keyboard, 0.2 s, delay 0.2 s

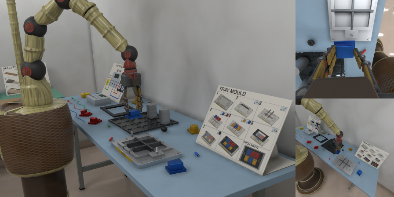R -102 411 1549, -1 100 1, -87 -1 -50, 53. Base. Camera 1376, -2 23 97, 100 7 0

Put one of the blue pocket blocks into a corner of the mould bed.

> d16 f22 s26 x11
